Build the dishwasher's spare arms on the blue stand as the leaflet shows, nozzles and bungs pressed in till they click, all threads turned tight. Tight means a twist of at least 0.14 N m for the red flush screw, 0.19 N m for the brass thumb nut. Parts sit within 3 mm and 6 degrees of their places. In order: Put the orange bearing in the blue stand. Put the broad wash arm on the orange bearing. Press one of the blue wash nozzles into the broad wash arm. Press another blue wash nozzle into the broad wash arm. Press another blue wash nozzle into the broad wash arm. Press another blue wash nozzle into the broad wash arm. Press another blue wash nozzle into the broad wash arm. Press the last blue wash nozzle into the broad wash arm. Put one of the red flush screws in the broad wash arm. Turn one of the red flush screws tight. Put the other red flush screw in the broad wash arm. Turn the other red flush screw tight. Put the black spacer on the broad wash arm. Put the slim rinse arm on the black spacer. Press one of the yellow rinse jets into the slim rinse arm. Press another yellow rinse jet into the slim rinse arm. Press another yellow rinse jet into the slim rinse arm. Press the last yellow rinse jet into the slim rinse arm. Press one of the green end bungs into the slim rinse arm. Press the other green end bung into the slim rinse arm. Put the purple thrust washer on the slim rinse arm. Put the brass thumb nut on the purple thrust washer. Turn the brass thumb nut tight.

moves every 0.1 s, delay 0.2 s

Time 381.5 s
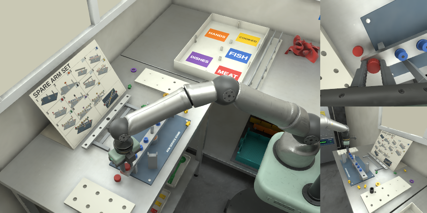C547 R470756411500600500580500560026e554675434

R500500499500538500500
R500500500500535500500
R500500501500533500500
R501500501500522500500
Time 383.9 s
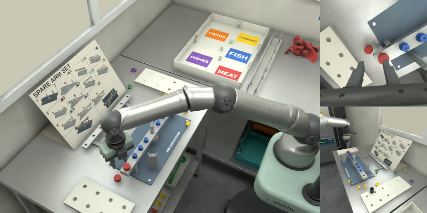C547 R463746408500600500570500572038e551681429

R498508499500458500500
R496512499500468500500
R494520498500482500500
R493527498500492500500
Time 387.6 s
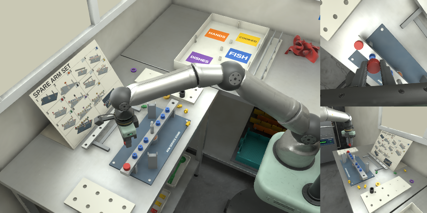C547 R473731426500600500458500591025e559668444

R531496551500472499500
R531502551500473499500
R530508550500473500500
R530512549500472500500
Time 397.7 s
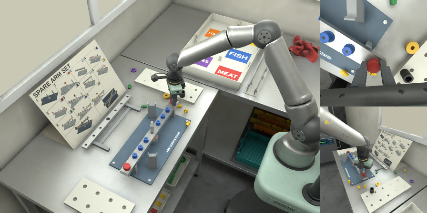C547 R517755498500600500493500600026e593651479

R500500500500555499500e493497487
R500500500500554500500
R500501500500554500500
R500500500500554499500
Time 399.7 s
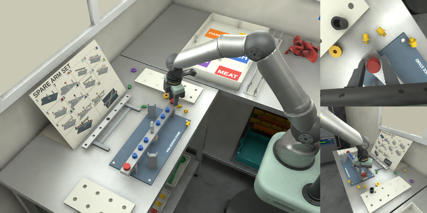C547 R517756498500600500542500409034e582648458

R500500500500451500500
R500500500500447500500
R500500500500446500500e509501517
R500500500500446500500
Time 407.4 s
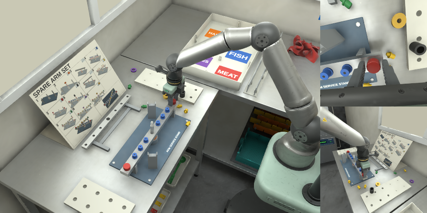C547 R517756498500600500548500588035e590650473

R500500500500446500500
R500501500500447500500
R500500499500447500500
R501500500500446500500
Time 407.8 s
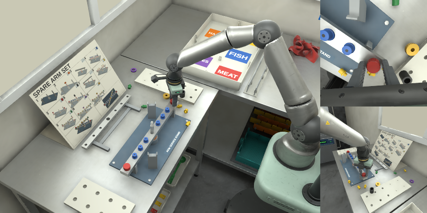C547 R517756498500600500468500595035e594652480

R500500500500446500500e508510518
R500500500500446500500
R500500500500446500500
R500501500500446500500
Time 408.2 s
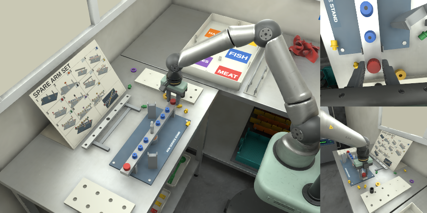C547 R517756498500600500409500541035e597656487

R500500500500459500500
R500500500500481500500
hold
hold
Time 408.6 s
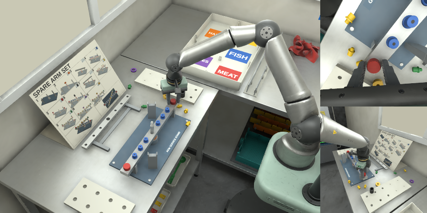C547 R517756498500600500403500475035e599660493

R500500500500500500486
R500500500
hold
hold
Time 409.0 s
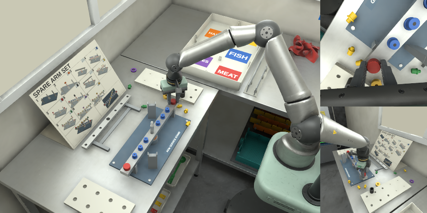C547 R517756498500600500404500473026e599660494

R500500500500512500500
R500500500500534500492e498494493
R500500500500548500500
R500501500500552500500
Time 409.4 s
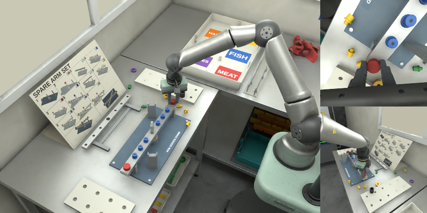C547 R517756498500600500401500488026e599660493

R500500500500552500500
R500500500500552500500
R500500500500553500500
R500500500500553500500
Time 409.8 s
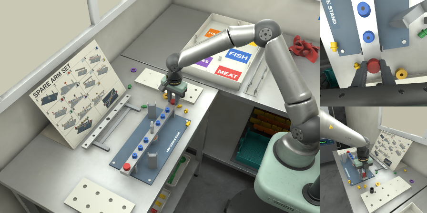C547 R517756498500600500421500562025e597656487

R500500500500552500500e494494487
R500500500500552500500
R500500500500552500500
R500500500500552500500
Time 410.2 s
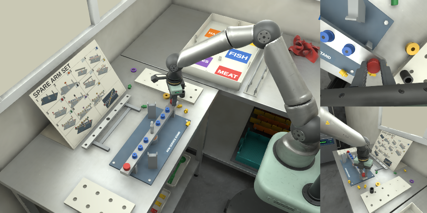C547 R517756498500600500490500600025e593652480

R500501500500553500500
R500500500500553500500
R500500500500552500500
R500501500500552500500e494498488
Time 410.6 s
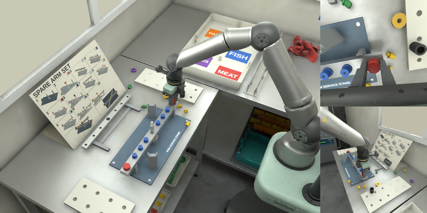C547 R517756498500600500565500576025e590650473

R500500500500552500500
R500500500500552500500
R500500500500553500500
R500500500500553500500
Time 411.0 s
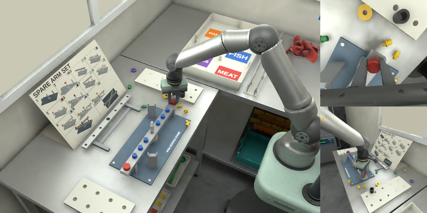C547 R517756498500600500600500507025e587649467

R500500500500548500500
R500500500500540500500
R500500500500536500500e496501494
R500500500500535500500
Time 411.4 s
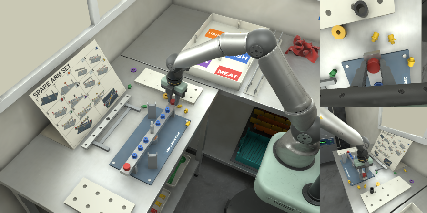C547 R517756498500600500578500437025e584648461

R500500500500527500500
R499500500500514500500
hold
R500500500
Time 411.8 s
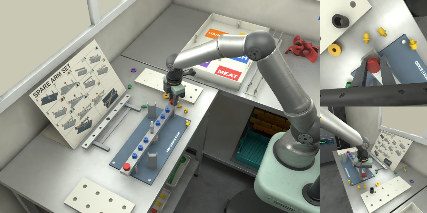C547 R517756498500600500545500411026e582648458

hold
R500500500500502500510
R500500500500502500509
hold
hold
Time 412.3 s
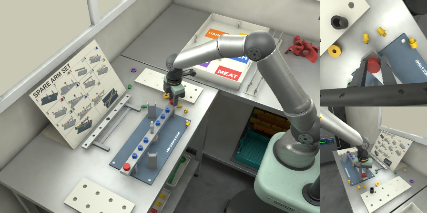C547 R517756498500600500544500410035e582648458

R500494500
R500481500
R503476505500497500500
R507480514500494500500
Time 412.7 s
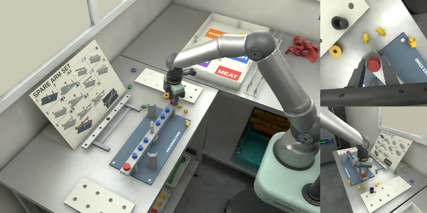C547 R517754498500600500543500409034e582648458

R513492527500490500503
R520503540500485500500
R523510545500484500500
R521514542500485500500
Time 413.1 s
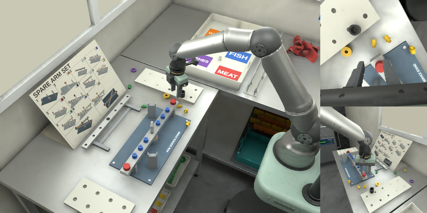C547 R521748506500600500553500415037e586646459

R515517529500487500500
R508521515500491500500
R502518504500495500500
R500509500
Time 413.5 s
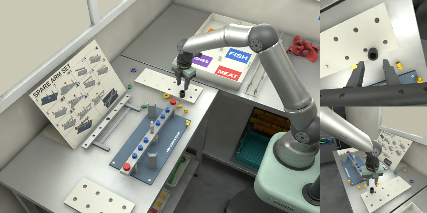C547 R529754522500600500570500429037e588649470

R501502500
hold
hold
R500510500
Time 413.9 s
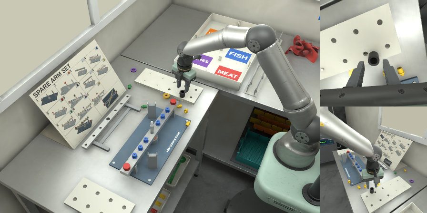C547 R530758522500600500572500431037e587651472

R500520500
R499521500
R500515500
R500508500e500503505
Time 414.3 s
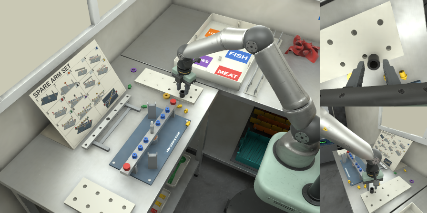C547 R530764522500600500572500431037e586653473

R500503500500500500463
R500501500
hold
hold
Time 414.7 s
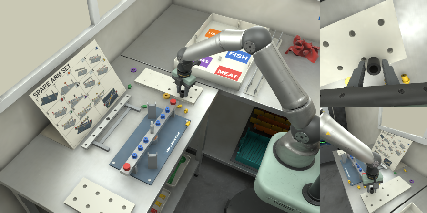C547 R530767522500600500572500431025e585655475

R500499500
R500489499
R498477496
R492469485
R485467473
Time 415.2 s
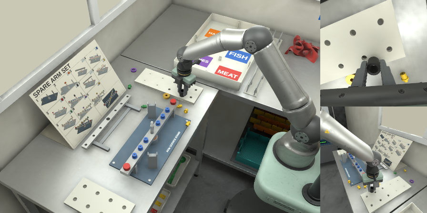C547 R530763522500600500572500431025e585654474

R480465463
R477464458
R476465455
R475467453
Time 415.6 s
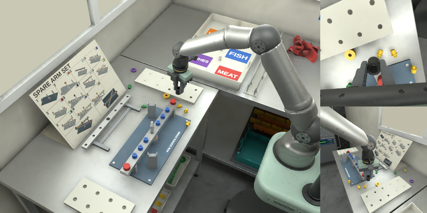C547 R523748509500600500572500431025e588647465

R474472451
R473479449
R472488447
R471496446
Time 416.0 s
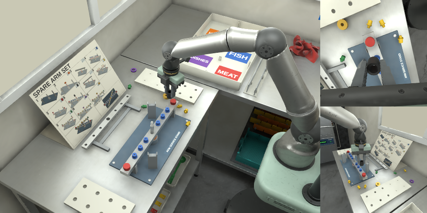C547 R511735488500600500572500431025e588643454

R472501449e485507486
R474504453e485508488
R479504462
R485503471
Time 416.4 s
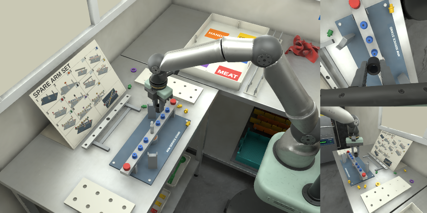C547 R499733465500600500572500431025e583644446

R492501485
hold
hold
hold
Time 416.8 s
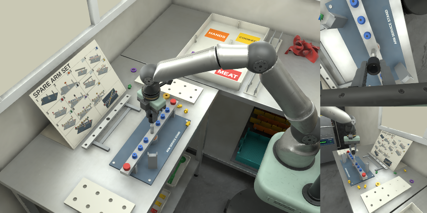C547 R493734454500600500572500431025e578647442

R500511500
R501521501
R501521501
R500516500
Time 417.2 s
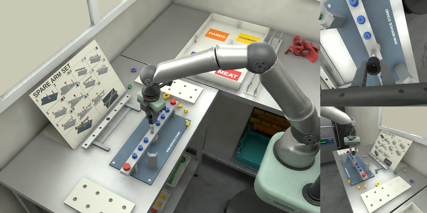C547 R493738455500600500572500431025e578647442

R500520500
R500525500
R500524500
R500520500
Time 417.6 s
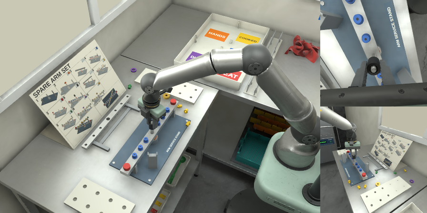C547 R494747455500600500572500431025e575649442

R500511500
R500504500
hold
hold
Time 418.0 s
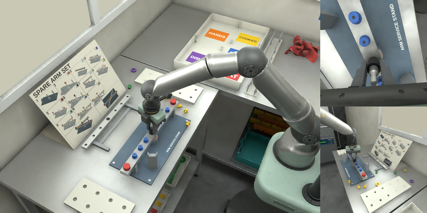C547 R493754455500600500572500431025e572652442

R500500500500500500510
R500500500500500500509
R500498500
R500488500
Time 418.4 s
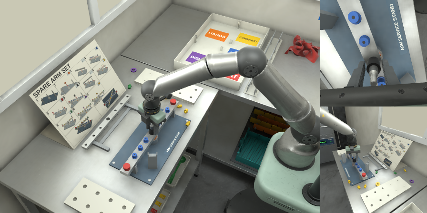C547 R494754455500600500572500431035e572652442

R500476500
R500465500500501500500
R500460501500503500492
R499464504500505500500
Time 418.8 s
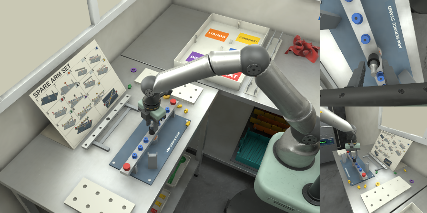C547 R494746455500600500572500430034e574650442

R498472509500506500500
R495482523500507500500
R492489538500508500500
R489495550500510499500
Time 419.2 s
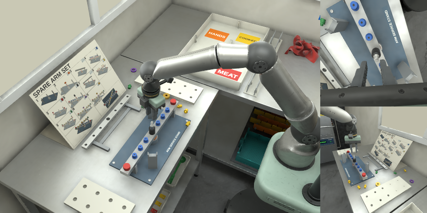C547 R493732458500600500566500425026e578647441

R488499555500512500500
R488504556500512500500
R489508555500511500500
R489516548500510500500
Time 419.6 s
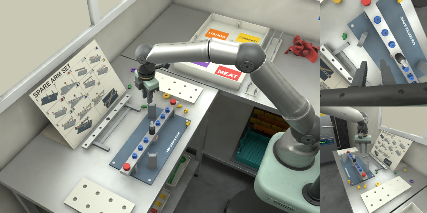C547 R488730480500600500553500415026e573653449

R491524541501510500500
R493534532501510500500
R495543525500510501500e490526518
R497548515500510501500e492521513
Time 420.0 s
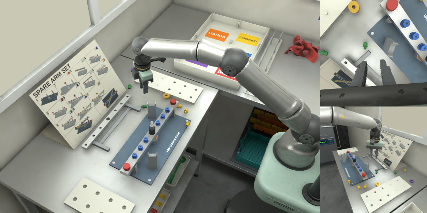C547 R484738500501600500539500408026e565666460

R498548508500510500500
R499540502501508500500
R500530501501505500500
R500515499500503501500
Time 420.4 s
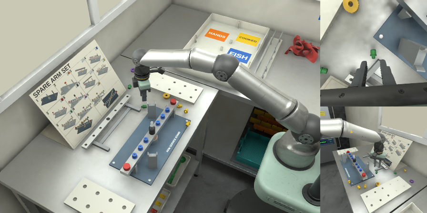C547 R483759506501600499525499403026e560677465

hold
R500499500500500500500
hold
hold
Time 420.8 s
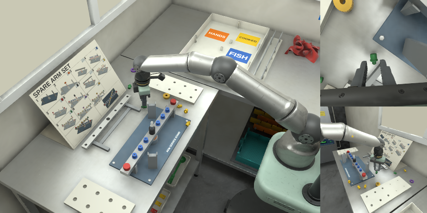C547 R483765506500600500521500402026e559680466

R500510500
R500520500
R500521500500499500500
R500515500
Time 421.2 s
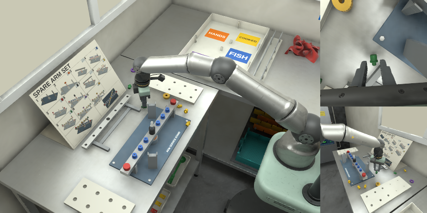C547 R483768506500600500521500402026e559681466

R500508500
R500503500
hold
R500501500500500500474
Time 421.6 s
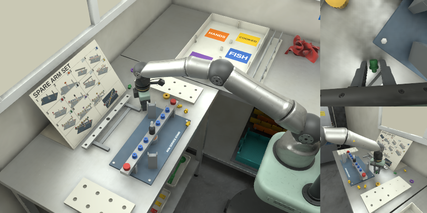C547 R483773506500600500522500402026e557683466

R500500500
hold
hold
R500499500
R501492501
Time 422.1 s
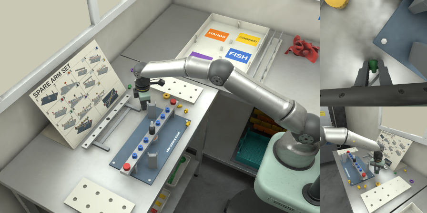C547 R483774506500600500522500402018e557684466

R502486503500501500500
R506486507500504500500
R511492512500506500500
R516498518500508500500
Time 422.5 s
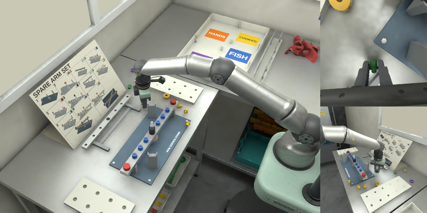C547 R483769507500600500521500402018e558682466

R518503522500510500500
R517506521500509500500
R514507517500508500500
R509508510
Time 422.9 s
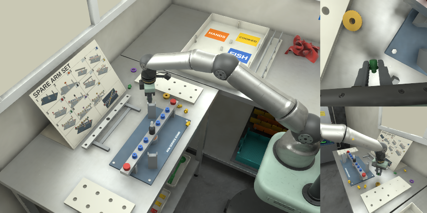C547 R490769515500600500508500400018e561679469

R503509503
R500507500
R499505500
hold
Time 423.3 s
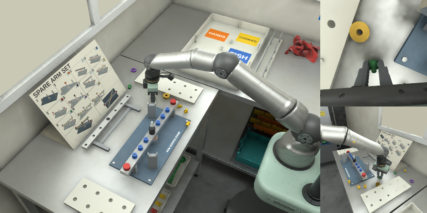C547 R493773519500600500502500400018e562679471

hold
hold
R500500500500501500510
R500500500500501500505
hold
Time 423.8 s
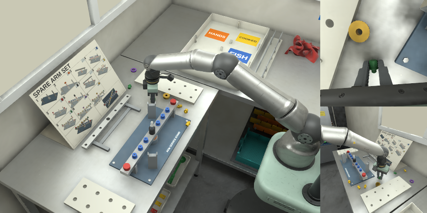C547 R493774519500600500502500400018e562680471

hold
R500493500
R501482500
R497476503501501504500
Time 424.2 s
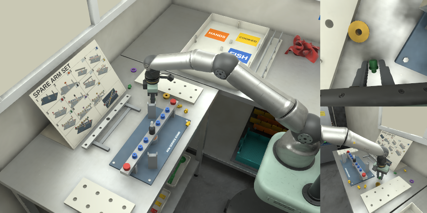C547 R493774519500600500502500400023e562680471

R492479507502502510500
R484487514502504517512
R477495521502505522500
R473500525503506525500
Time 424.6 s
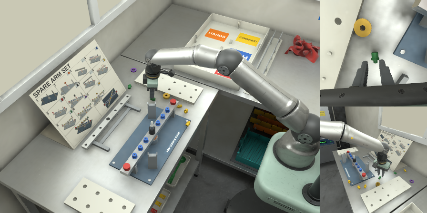C547 R491765520493600502500502400023e565674470

R472502526503506526500e517500525
R472503526502506526500
R474504525501505525500
R477503521501504521500
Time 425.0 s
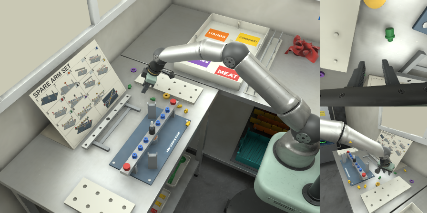C547 R480764530459591507491504401035e571672478

R482502517500503516500
R488501511500502511500
hold
R499500501
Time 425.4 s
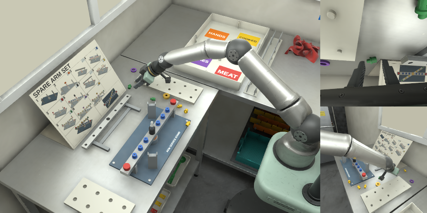C547 R470765539434574512483501401035e577679491

hold
hold
R493508501
R486515502
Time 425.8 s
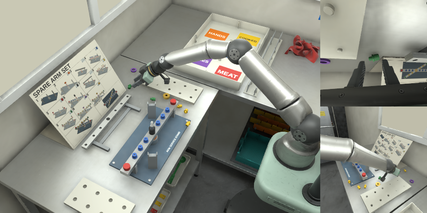C547 R469765541431571512483500402035e578680493

R486516501500499500500
R490510502
R494505502
R497503500
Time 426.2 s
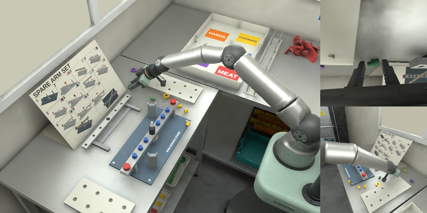C547 R464771541430571512483500401035e574687493

hold
R500501500500500500466
hold
hold
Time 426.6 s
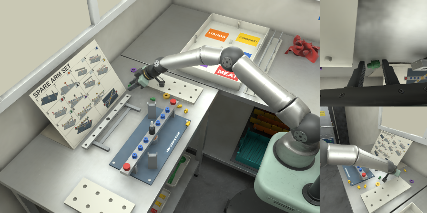C547 R463772541430571512483500401035e573689493

hold
R502499500
R506495498
R512491495500499500500
R518491488500496500500
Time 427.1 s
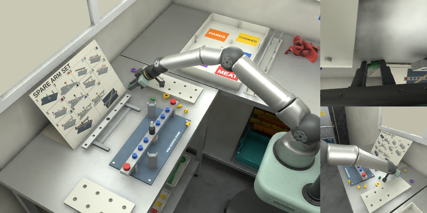C547 R463772541430571512483500401025e573689493

R522494482499493500500
R524497477499491500500
R524500474500490500500
R520501476500491500500
